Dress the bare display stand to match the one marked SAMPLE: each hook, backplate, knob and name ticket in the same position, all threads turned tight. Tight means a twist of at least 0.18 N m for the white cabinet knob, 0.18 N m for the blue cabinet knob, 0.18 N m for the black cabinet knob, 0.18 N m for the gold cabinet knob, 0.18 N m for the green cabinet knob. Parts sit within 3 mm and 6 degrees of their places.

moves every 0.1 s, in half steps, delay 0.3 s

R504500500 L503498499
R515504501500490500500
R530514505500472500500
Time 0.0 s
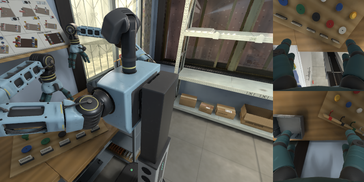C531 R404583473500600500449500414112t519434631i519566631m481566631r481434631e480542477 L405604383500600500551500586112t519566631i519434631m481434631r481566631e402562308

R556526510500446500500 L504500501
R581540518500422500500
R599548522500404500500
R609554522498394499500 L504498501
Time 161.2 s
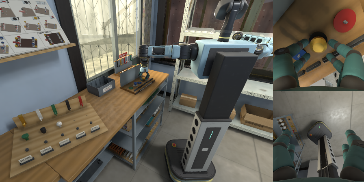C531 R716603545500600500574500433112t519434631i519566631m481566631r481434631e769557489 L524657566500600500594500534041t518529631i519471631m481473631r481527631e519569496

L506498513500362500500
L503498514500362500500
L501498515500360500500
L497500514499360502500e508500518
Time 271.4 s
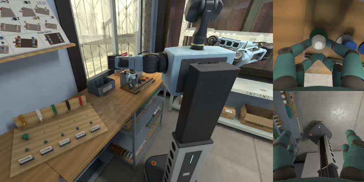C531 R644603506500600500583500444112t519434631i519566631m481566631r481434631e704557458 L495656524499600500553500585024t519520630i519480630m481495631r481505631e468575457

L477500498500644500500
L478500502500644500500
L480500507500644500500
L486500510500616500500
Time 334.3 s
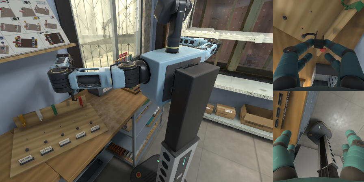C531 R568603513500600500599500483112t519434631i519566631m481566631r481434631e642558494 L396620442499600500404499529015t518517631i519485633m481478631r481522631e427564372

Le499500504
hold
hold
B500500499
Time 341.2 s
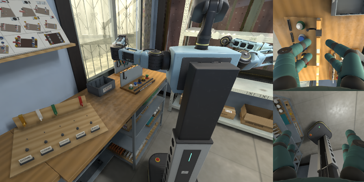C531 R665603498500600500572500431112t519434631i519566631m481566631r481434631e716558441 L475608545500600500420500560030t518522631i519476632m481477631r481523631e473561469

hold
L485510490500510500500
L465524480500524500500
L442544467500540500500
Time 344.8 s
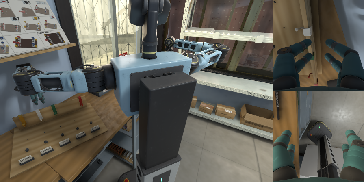C531 R558603483500600500593500464112t519434631i519566631m481566631r481434631e627558450 L341632425500600500447500585029t519523631i519477631m481478631r481522631e392567368

hold
hold
hold
hold
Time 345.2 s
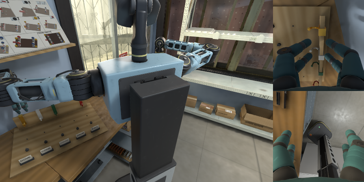C531 R543603477500600500595500469112t519434631i519566631m481566631r481434631e614558448 L330632406501600500442500582029t519523631i519477631m481478631r481522631e384567353

hold
hold
hold
hold
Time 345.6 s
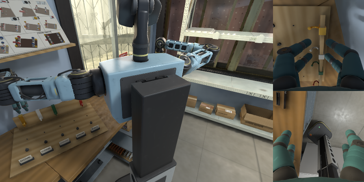C531 R544604478500600500595500469112t519434631i519566631m481566631r481434631e614558448 L330631407500600499442501582029t519523631i519477631m481478631r481522631e384567353

hold
L495512502500498500500
L488528504
L484548503500496500500
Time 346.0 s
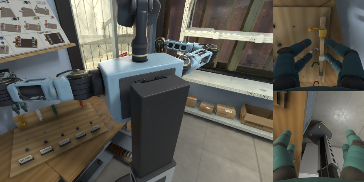C531 R543603477500600500595500469112t519434631i519566631m481566631r481434631e614558448 L330631406500600500442501582029t519523631i519477631m481478631r481522631e384567353

L488556504
L493552502501498503500
L498538499
L501522498
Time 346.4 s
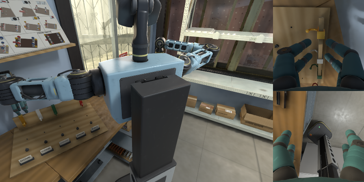C531 R544603477500600500595500469112t519434631i519566631m481566631r481434631e614558448 L328636407501600499441501581029t519523631i519477631m481478631r481522631e384569357

hold
hold
hold
L503498499t500494500i500508500
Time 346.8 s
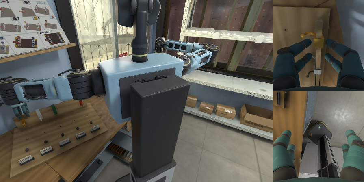C531 R543603477500600500595500469112t519434631i519566631m481566631r481434631e614558448 L327644408500600500441500580029t519523631i519477631m481478631r481522631e384572359

Li500506501
Li500507500
Li500508499
Li500508499
Lt500499499i500508498
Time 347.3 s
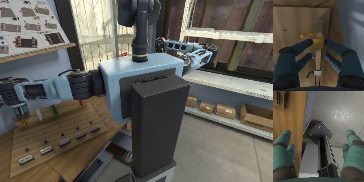C531 R543603477500600500595500469112t519434631i519566631m481566631r481434631e614558448 L327644408500600500441500580021t519518631i519482632m481478631r481522631e384572360

Lt500498499i500509498
Lt500496498
Lt500495498
Lt499494498
Lt499493498
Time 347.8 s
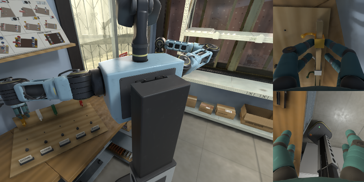C531 R543603477500600500595500469112t519434631i519566631m481566631r481434631e614558448 L327644408500600500441500580016t519518631i519486632m481478631r481522631e384572359

hold
hold
hold
hold
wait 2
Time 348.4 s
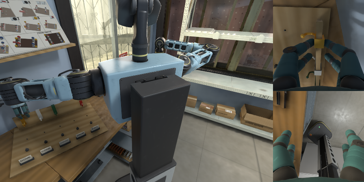C531 R543603477500600500595500469112t519434631i519566631m481566631r481434631e614558448 L327644408500600500441500580015t518517631i519486633m481478631r481522631e384572360

L503476499
L503456499
L503438499
L506432496
L521438474
L542450445
L570462417
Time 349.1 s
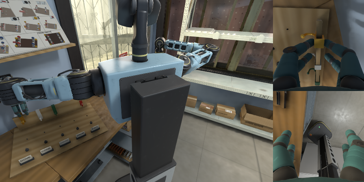C531 R543603477500600500595500469112t519434631i519566631m481566631r481434631e614558448 L327638408500600500441500580015t518517631i519486633m481478631r481522631e384570358

L596472410501498498500
L621478451501494498500
L634480508500492496500
L636482558500490496500
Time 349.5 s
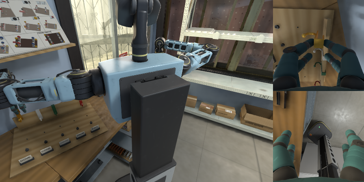C531 R543603477500600500595500469112t519434631i519566631m481566631r481434631e614558448 L333629400499600500441499580015t518517631i519485633m481478631r481522631e385566343

L633484584500488496500
L629486594499488497500
L630486592499488497500
L631484590499488497500
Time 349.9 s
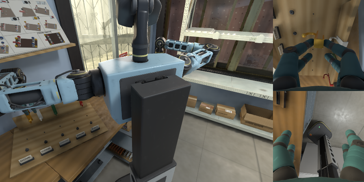C531 R544603477500600500595500469112t519434631i519566631m481566631r481434631e614558448 L355625398499600501437499578015t518517631i519485633m481478631r481522631e389563330

L630484592501488498500e478508586
L629482594501488498500e482502598
L627482595501490498500e489500609
L627484593501490498500e498508614
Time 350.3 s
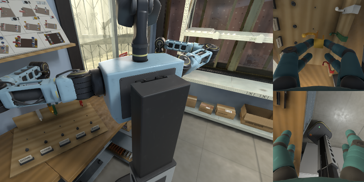C531 R543603477500600500595500469112t519434631i519566631m481566631r481434631e614558448 L377623415499600500431499573015t518517631i519485633m481478631r481522631e386565339

L626484590501488498500e506508620
L623486587501488498500e516504622
L613486581501490498500
L593488565503492499500
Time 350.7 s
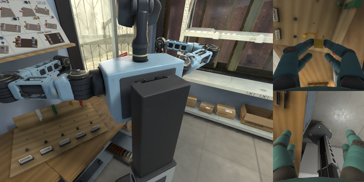C531 R544603477500600500595500469112t519434631i519566631m481566631r481434631e614558448 L400620433499600499426500568015t518517631i519485633m481478631r481522631e384565358

L568490547503494499500
L538494525
L515496510
hold
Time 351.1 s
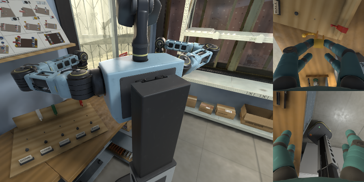C531 R544603477500600500595500469112t519434631i519566631m481566631r481434631e614558448 L420617448499600499422500563015t518517631i519485633m481478631r481522631e387566379

hold
hold
hold
hold
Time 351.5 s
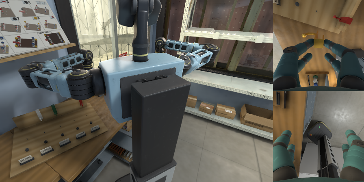C531 R544603477500600500595500469112t519434631i519566631m481566631r481434631e614558448 L425617451500600500421500561015t518517631i519485633m481478631r481522631e389566384

L500500496
L498500495
hold
hold
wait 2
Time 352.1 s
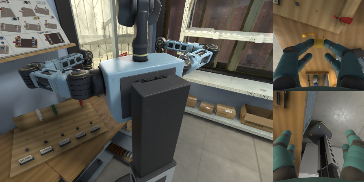C531 R544603477500600500595500469112t519434631i519566631m481566631r481434631e614558448 L425617451500600500421500562015t518517631i519485633m481478631r481522631e389566384

B501496500
B503490500
B506482501
B508475501
B510468500
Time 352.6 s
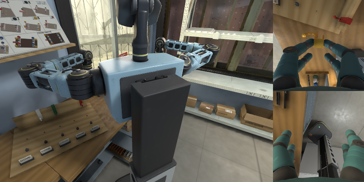C531 R544603477500600500595500469112t519434631i519566631m481566631r481434631e615558448 L425617451500600500421500562015t518517631i519485633m481478631r481522631e389566384

B512461500
B514455501
B516451501
B517447501
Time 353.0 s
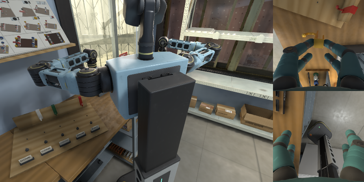C531 R551603485500600500595500469112t519434631i519566631m481566631r481434631e622558456 L432617459500600500421500561015t518517631i519485633m481478631r481522631e397566391

B518442501
B519439501
B520437501
B520436501
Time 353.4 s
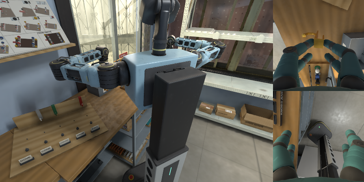C531 R567603500500600500595500470112t519434631i519566631m481566631r481434631e638558471 L449617473500600500421500561015t518517631i519485633m481478631r481522631e413566406

B520436502
B520436502
B520438501
B519440501
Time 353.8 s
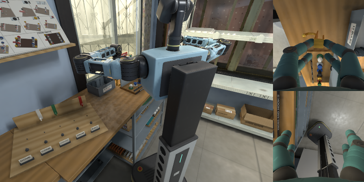C531 R588603520500600500595500470112t519434631i519566631m481566631r481434631e659558491 L470617493500600500421500561015t518517631i519485633m481478631r481522631e434566425

B518443501
B517447501
B515452501
B513457501
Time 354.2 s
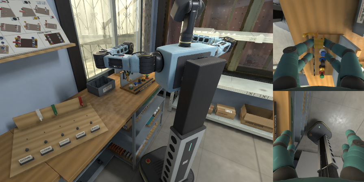C531 R609604540500600500596500470112t519434631i519566631m481566631r481434631e679558511 L490617512500600500420500561015t518517631i519485633m481478631r481522631e455566444

B512463501
B510469500
B507476500
B505483500
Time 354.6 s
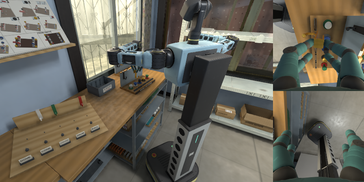C531 R625604555500600500596500471112t519434631i519566631m481566631r481434631e695558527 L506617528500600500420500560015t518517631i519485633m481478631r481522631e471566459

B503491500
hold
hold
hold
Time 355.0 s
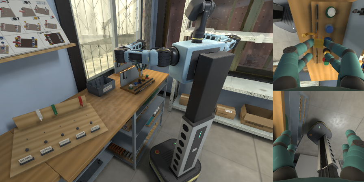C531 R633604564500600500596500471112t519434631i519566631m481566631r481434631e704558535 L515617536500600500420500560015t518517631i519485633m481478631r481522631e479566467

hold
hold
hold
hold
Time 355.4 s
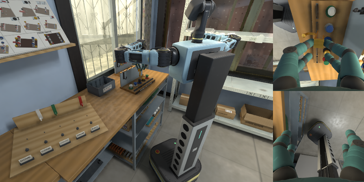C531 R633603563500600500596500471112t519434631i519566631m481566631r481434631e704558536 L514617535500600500420500560015t518517631i519485633m481478631r481522631e480566467

hold
hold
L486500508
L471500521500498500500
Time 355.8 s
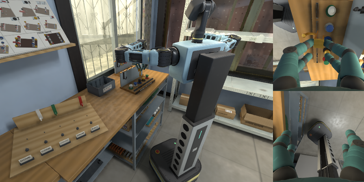C531 R633604564500600500596500471112t519434631i519566631m481566631r481434631e704558536 L515617536500600500420500560015t518517631i519485633m481478631r481522631e480566468

L451500539
L435500553500496500500
L421502562
L416502564502496501500
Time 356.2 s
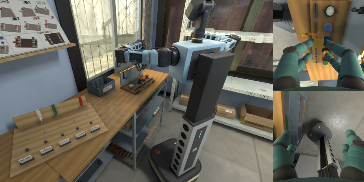C531 R633603564500600500596500471112t519434631i519566631m481566631r481434631e704558536 L513617537500600500420500560015t518517631i519485633m481478631r481522631e480566468

L416502564
L422500560502496501500
L436500551
L452498537
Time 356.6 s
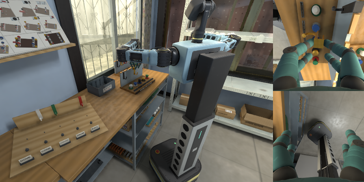C531 R633603564500600500596500471112t519434631i519566631m481566631r481434631e704558536 L500618548501600499419501558015t518516631i519485633m481478631r481522631e483566474

L473498520503498503500
L487498506
hold
hold
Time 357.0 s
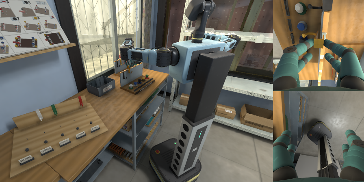C531 R633603564500600500596500471112t519434631i519566631m481566631r481434631e704558536 L487618558502600499418502557015t518516631i519485633m481478631r481522631e488566482

hold
L500512500
L501526503501500503500
L499536502
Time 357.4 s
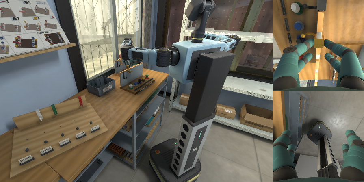C531 R633603564500600500596500471112t519434631i519566631m481566631r481434631e704558536 L486618559500600500417500556015t518517631i519485633m481478631r481522631e488565482

L500538500
L499538497
L500536496
L499524497
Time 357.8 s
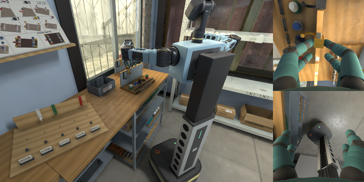C531 R633603564500600500596500471112t519434631i519566631m481566631r481434631e704558536 L486622560500600500417500556015t518517631i519485633m481478631r481522631e489567483

L499512497
hold
hold
hold
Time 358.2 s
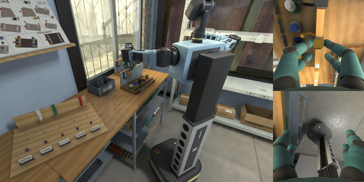C531 R633603564500600500596500471112t519434631i519566631m481566631r481434631e704558536 L486628560499600500417499556015t518516631i519485633m481478631r481522631e489570483

L501498498500500500500t501500500i500505499
L501496498t500501500i500501500
L499484497t500502500i500498500m500498500r500502500
L499466497t500504500i500496500m500496500r500504500
L499440497t500503500m500499500r500501500
L501420498i500498499m500501500r500498500
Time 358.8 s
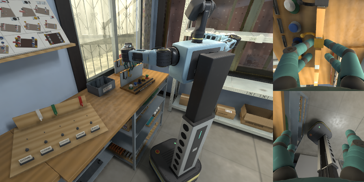C531 R633603564500600500596500471112t519434631i519566631m481566631r481434631e704558536 L486628560499600500417499556018t518518631i519484633m481478631r481522631e489570483

L501410496t500502500i500493499r500498500
L501410496i500495498
L501424496i500497499
L501442498i500500499
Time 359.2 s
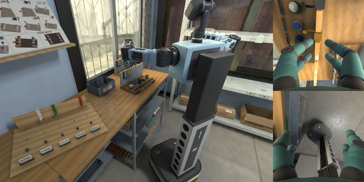C531 R633603564500600500596500471112t519434631i519566631m481566631r481434631e704558536 L485617560499600500417499556024t518521631i519481633m481476631r481523631e488566483

L501466498
Lt501500500
hold
hold
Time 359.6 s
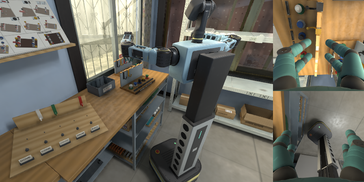C531 R633603564500600500596500471112t519434631i519566631m481566631r481434631e704558536 L486604560499600500417499556029t518522631i519477632m481477631r481523631e489560483

L487500478
L473504458500504500500
L452512429501506498500
L437522406501508498500
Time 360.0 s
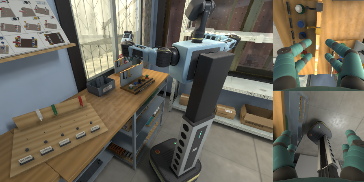C531 R633603564500600500596500471112t519434631i519566631m481566631r481434631e704558536 L486603560499600500417499556029t519522631i519477631m481477631r481523631e489559484

L425528388498510499500
L418530377498512499500
L415532374498512499500
L414532371498512499500
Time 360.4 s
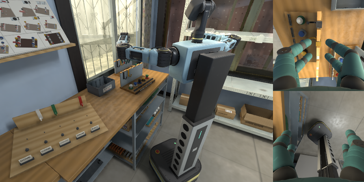C531 R633603564500600500596500471112t519434631i519566631m481566631r481434631e704558535 L477606547500600501420499559029t519522631i519477631m481477631r481523631e482561473

L416532372498512499500
L416532372498512499500
L415532374498512499500
L415532374500512500500
